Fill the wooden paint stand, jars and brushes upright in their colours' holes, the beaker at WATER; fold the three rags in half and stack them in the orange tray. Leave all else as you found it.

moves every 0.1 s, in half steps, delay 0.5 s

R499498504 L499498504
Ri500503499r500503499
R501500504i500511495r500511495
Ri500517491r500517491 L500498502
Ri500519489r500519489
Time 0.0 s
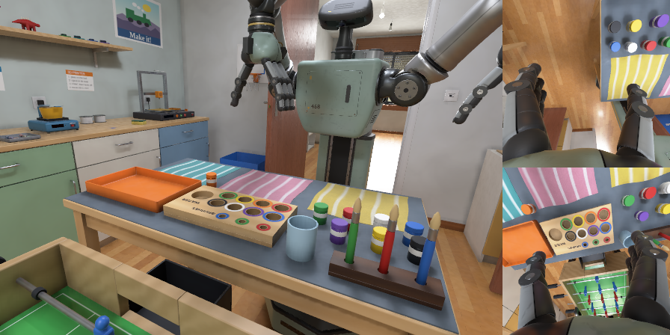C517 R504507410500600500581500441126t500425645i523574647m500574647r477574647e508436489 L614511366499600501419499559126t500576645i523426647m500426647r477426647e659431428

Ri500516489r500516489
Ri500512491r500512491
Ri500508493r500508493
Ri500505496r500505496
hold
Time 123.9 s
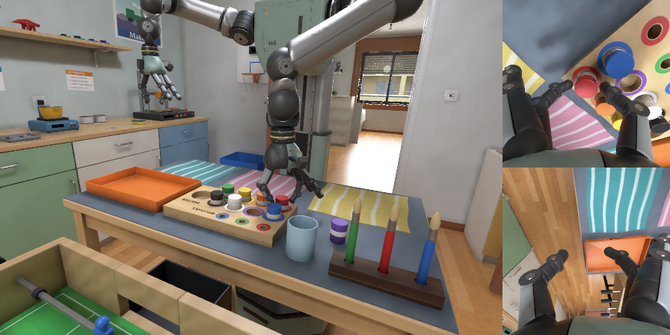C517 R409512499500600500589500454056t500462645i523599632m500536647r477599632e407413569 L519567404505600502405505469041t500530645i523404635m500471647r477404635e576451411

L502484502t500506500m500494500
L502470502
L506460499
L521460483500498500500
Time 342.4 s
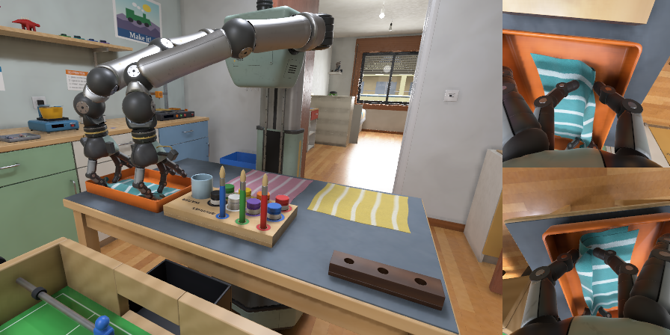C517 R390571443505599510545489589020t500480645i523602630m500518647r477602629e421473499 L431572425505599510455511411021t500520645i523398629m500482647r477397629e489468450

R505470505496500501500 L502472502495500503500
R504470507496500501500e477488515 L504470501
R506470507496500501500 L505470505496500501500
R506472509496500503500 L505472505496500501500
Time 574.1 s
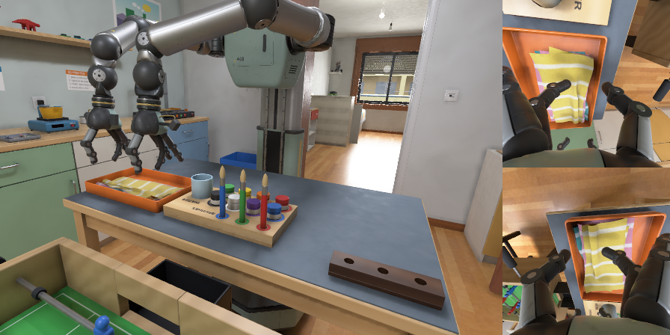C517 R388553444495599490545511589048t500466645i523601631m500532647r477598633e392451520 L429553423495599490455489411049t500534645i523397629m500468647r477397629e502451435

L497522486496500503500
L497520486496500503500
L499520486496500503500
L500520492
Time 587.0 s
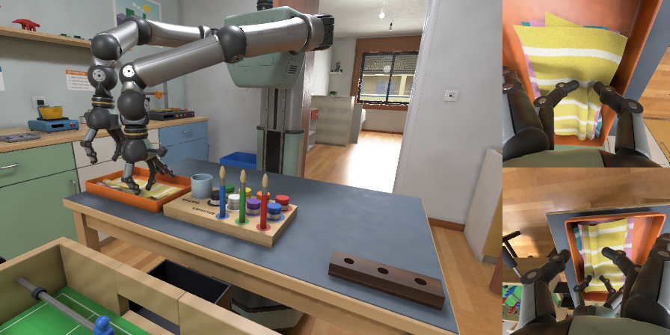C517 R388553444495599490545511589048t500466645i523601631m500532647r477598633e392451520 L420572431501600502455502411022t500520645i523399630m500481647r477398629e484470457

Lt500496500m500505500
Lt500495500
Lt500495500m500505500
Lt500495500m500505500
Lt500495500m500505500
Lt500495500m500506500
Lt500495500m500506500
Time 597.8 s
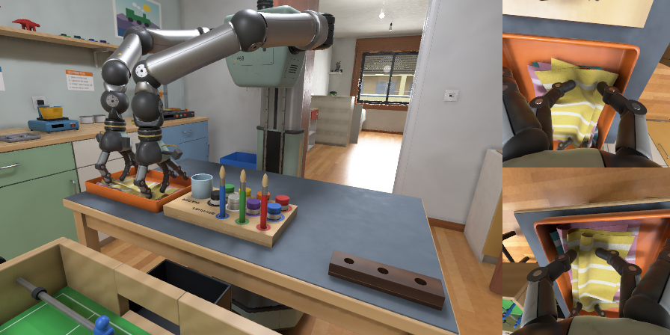C517 R393570446495599489544512589028t500476645i523607625m500522646r477603629e393460519 L432572425501600502455502411032t500526645i523397629m500476647r477399631e496464441

hold
Ri500494505
Ri500494506
Ri500493506 L500498502
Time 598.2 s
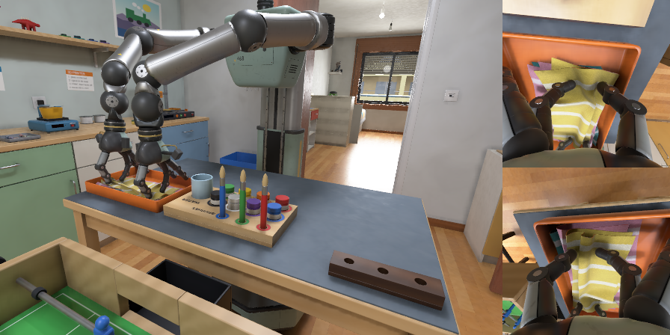C517 R393570446495599490544512589028t500476645i523607624m500522646r477602630e393461519 L432572425501600502455502411032t500526645i523397629m500476647r477399631e496464442

hold
Ri500491508
L502498502
Ri500491508
Ri500490509
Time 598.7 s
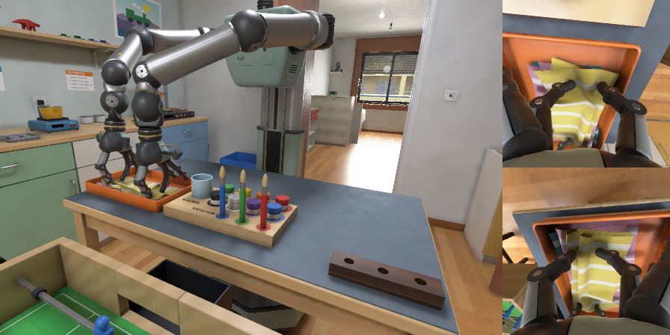C517 R393570447495599490544511589028t500476645i523606625m500522646r477602630e393461519 L432572425501600502455502411032t500526645i523397629m500476647r477399631e496464442

R502510502500500500500 L502498502500500498500
R500508500505500497500i500489510 L502500502502500498500
R499508496505500495500i500488510
R497502496505502495500i500501499 L504500499502500500500
R502498498i500505495 L504498501
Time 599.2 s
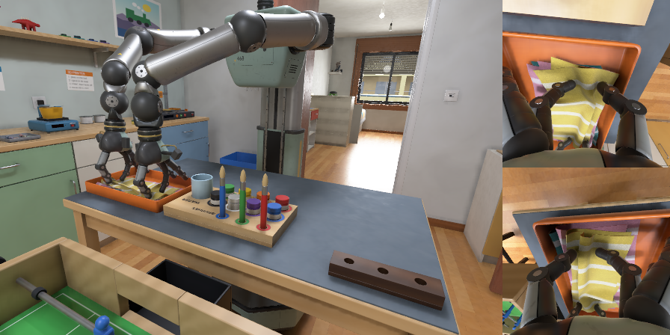C517 R393570447495599490544511589028t500476645i523606625m500522646r477602630e393461519 L431572425501600502455502411032t500526645i523397629m500476647r477399631e495464442

Ri500507495
hold
hold
L504500499t500499500m500502500r500498498
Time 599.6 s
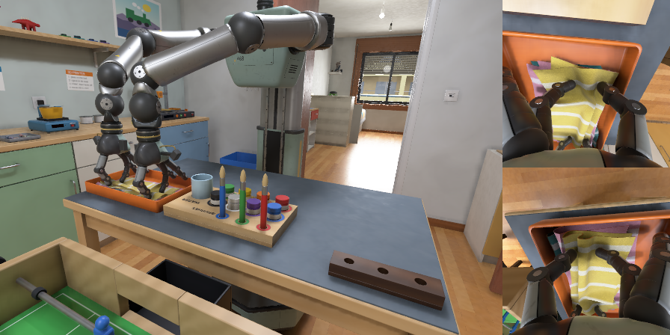C517 R393572446498600496545504589028t500476645i523595635m500522646r477602629e397462515 L431572425502600503455504411032t500526645i523397629m500476647r477399631e494465443

R502500502498500502500 Lt500495500m500505500
L502500498m500505500
L501498496t500495500m500505500
L504498497t500495500m500505500
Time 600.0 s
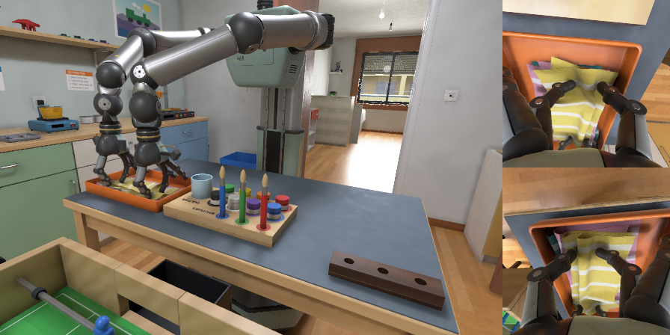C517 R393572446499600496545504589028t500476645i523602629m500522646r477602629e398463514 L431572425502600504455504411033t500526645i523397629m500476647r477399631e494465444

L504498497t500495500m500505500
L501498496t500495500m500505500
L501498496t500495500m500506500
L504498497t500495500m500506500
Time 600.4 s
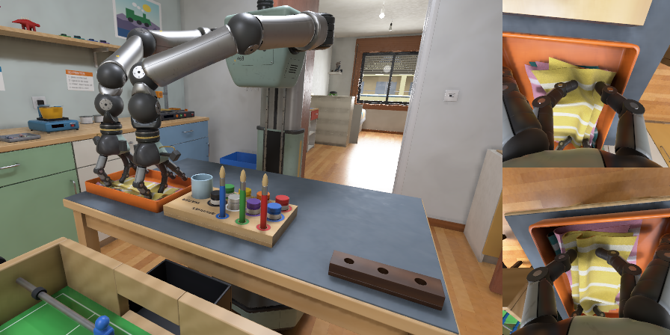C517 R393572446498600496545505589028t500476645i523602629m500522646r477602629e397463515 L431573424502600504455504411025t500522645i523397629m500480647r477399631e494466444

L504498497t500495500m500506500
Lt500495500m500506500
L504498499t500495500m500506500
Lt500495500m500506499
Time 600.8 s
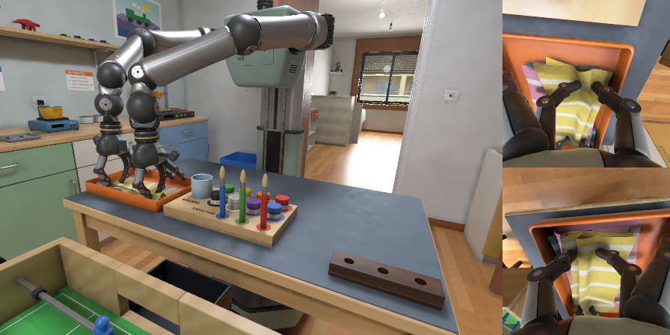C517 R393572446498600496545505589028t500476645i523602629m500522646r477602629e397463514 L431572423502600504455504411014t500517645i523397629m500486647r477400631e493466445

Lt500495500m500507499
Lt500494500m500508499
Lt500496498m500506497r500498498
Lt500491496i500503503m500514494r500500499
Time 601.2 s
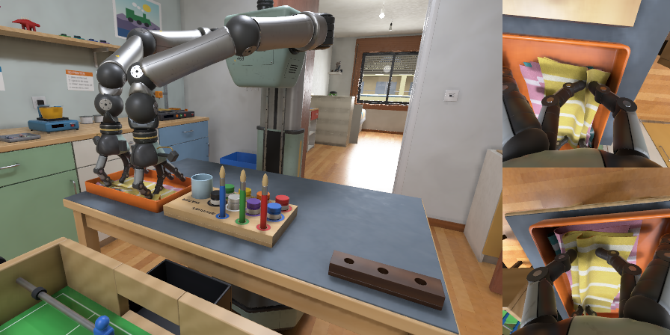C517 R393572446498600496545505589028t500476645i523602629m500522646r477602629e397463514 L430572422502600504455504411003t500512645i523397629m500492647r477399631e492466446

Lt500486494i500506505m500520490r500503502
Lt500485493i500506505m500522489r500505504
Li500506505r500505504
Li500506505r500504503
R500500502505500497500 L505500503i500506505r500503502
R500502502511500494500 Li500506504
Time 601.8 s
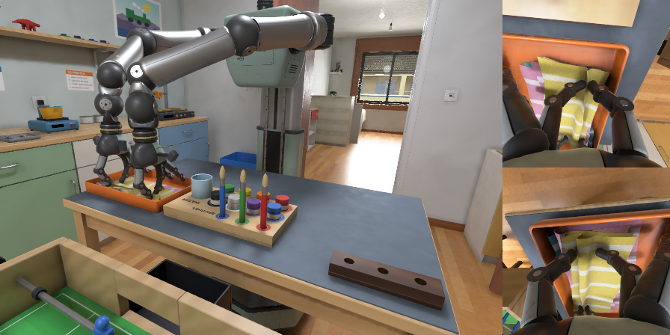C517 R393572446498600496545505589028t500476645i523602629m500522646r477602629e397463514 L430572422502600504455504411000t500510646i523397629m500493648r477400632e492466446

R502506500515498493500 L504502501i500504503
R502506502515498493500 Li500503502r500502501
R505504503509500496500t500499501 Li500503502
Li500501501r500503502
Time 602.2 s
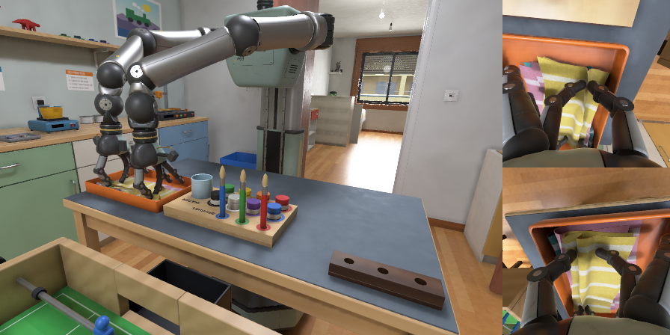C517 R393572446498600496545505589028t500476645i523602629m500522646r477602629e397463514 L430572422502600504455504411000t500510646i523405635m500493648r477408638e492467446

L505500505i500501501r500504502
R502504508502500500500t500497501 L506500507r500503502
R502504510 L508500509i500500499
R504502509t500497501 L508500511i500499499r500502501
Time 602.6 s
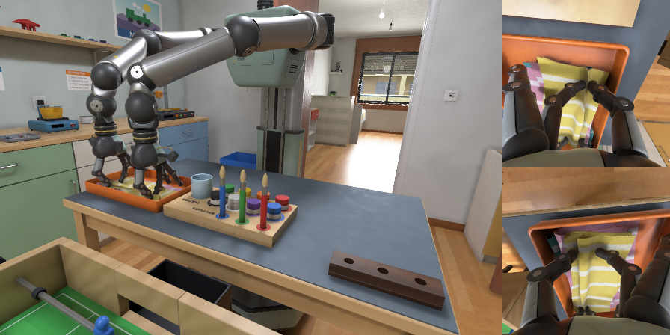C517 R393572445503600505545495589027t500477644i523602629m500522646r477602629e405465508 L430573422502600504455504411000t500510646i523410640m500493648r477411640e492467446

R504502511 L508500511i500501500r500500499
R504502511t500497501 L506500511i500505503r500500499
Rt500498501 L506500509r500502501
R504504509 L506500509i500505502r500505502
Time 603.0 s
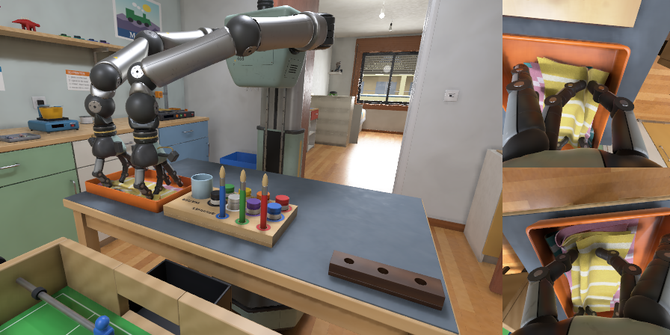C517 R393572445504600506545493589026t500478644i523602629m500522646r477602629e407466507 L431573422502600504455504411000t500510646i523412641m500493648r477415642e492467446

Li500502501
Rt500500501 Li500502501
Li500503501r500502501
Rt500501500 Li500502501
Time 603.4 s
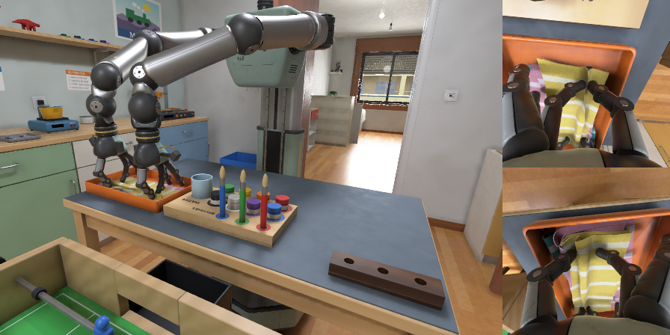C517 R394572446503600506545493589029t500475645i523602629m500522646r477602629e405465508 L431572424502600504455504411000t500510646i523414641m500493648r477417642e494466444

Li500502501
R504502507t500501500 Li500502501
R503500505500500500500t500501500
R503500505t500502500 L505500503i500501500
R506500507 L508500507
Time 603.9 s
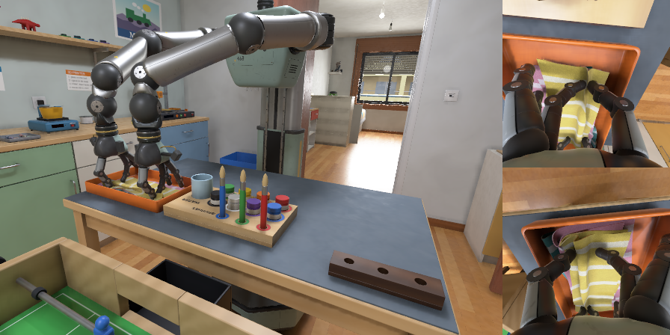C517 R394572446503600506545493589030t500475646i523602629m500522646r477602629e405465508 L432572425502600504455504411000t500510646i523420644m500493648r477422645e494465443

R506500509 L508500509
R506500509 L508500509
R504500509 L506500509
R504500509 L506500509
R504500507 L506500509
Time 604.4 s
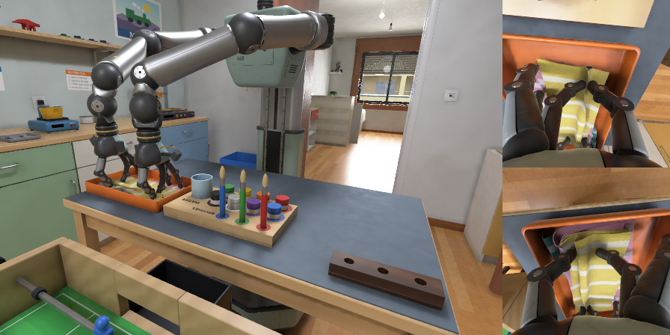C517 R394572447503600505545494589029t500476645i523602629m500522646r477602629e404465509 L432573425502600504455504411000t500510646i523422645m500493648r477423645e494465443

R504500507 L508500509
hold
Rt500500499
hold
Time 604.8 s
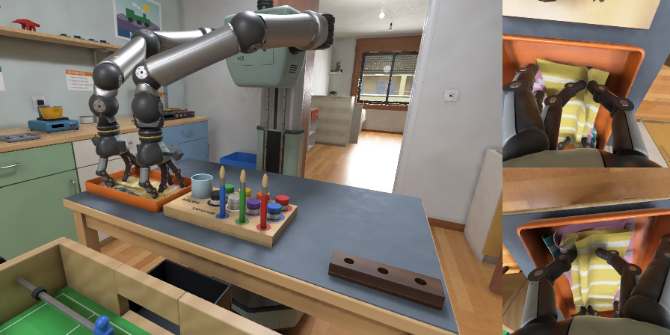C517 R394572448503600506545494589028t500477645i523602629m500522646r477602629e403464509 L433573426502600504455504411000t500510646i523422645m500493648r477423645e495465442

hold
Ri500498502r500499501
Ri500494505r500494505
hold
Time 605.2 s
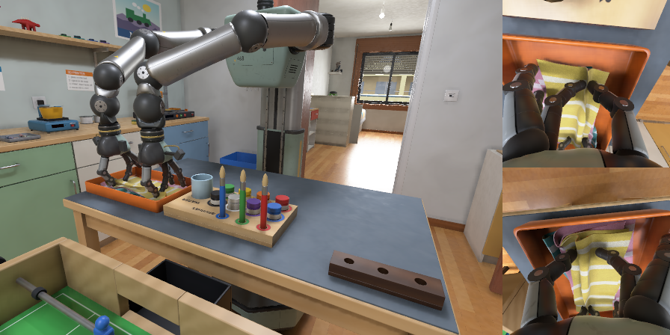C517 R395572449503600505545494589028t500477645i523602629m500522646r477602629e402464510 L433572427502600504455504411000t500510646i523422645m500493648r477423645e496465441

Ri500494505r500494505
Ri500494505r500494505
Ri500494505r500494505
Ri500494504r500494504
Ri500494504r500494504
Ri500493504r500493504
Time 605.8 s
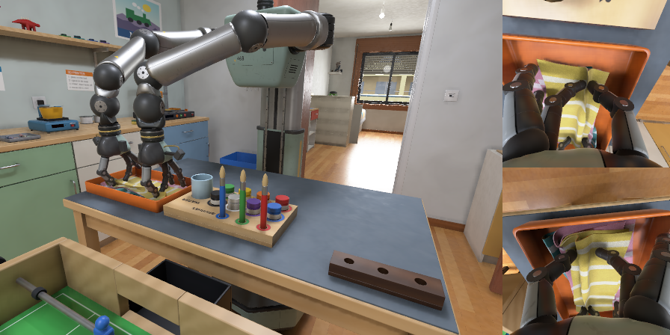C517 R395572449503600506545493589028t500477644i523598633m500522646r477598633e402464510 L433572427502600504455504411000t500510646i523422645m500493648r477423645e496465441

Ri500493504r500493504
Ri500493504r500493504
Ri500493504r500493504
Ri500493503r500493503
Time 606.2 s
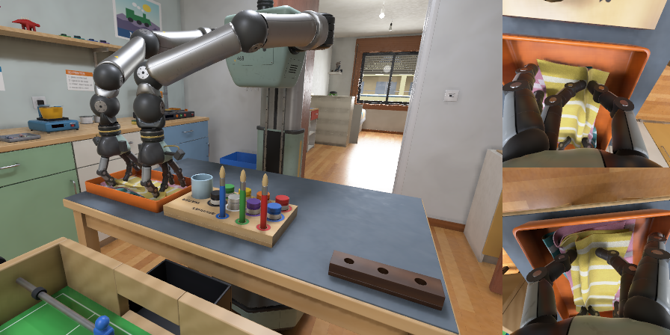C517 R395572449503600506545493589028t500477644i523591638m500522646r477591639e402464510 L433572427502600504455504411000t500510646i523422645m500493648r477423645e496465441

R503500504496500503500i500493503r500493503
R503500504491500506500i500493503r500493503
R503500504487500507500i500493503r500493503
R503500504489500504500i500493503r500493503
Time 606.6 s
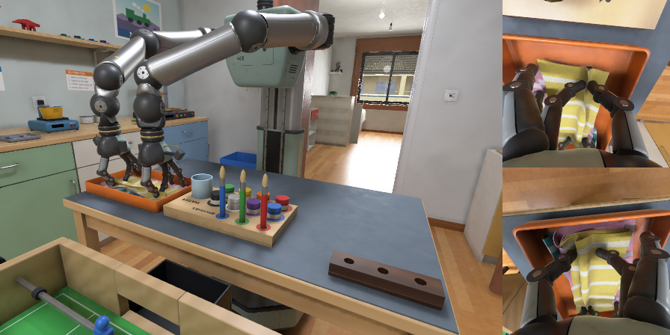C517 R395572449503600506545493589028t500477644i523583643m500522646r477583643e402464510 L433572427502600504455504411000t500510646i523422645m500493648r477423645e496465441

Ri500493503r500493503
Ri500493502r500493502
Ri500493502r500493502
R502500500i500493502r500493502
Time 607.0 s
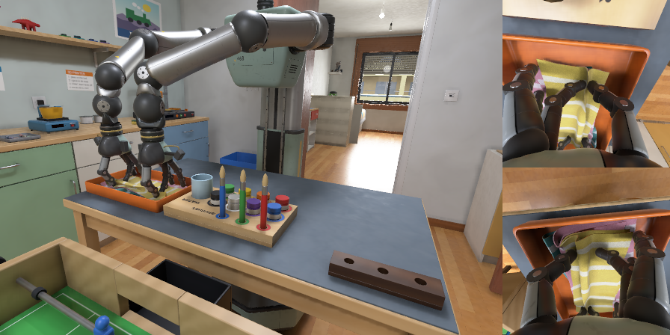C517 R395573449501600503545497589028t500477644i523575647m500522646r477575647e399463513 L433572427502600504455504411000t500510646i523422645m500493648r477423645e496465441

Ri500493502r500493502
Rt500490501i500504498r500504498
Ri500504498r500504498
Rt500490501i500505498r500505498
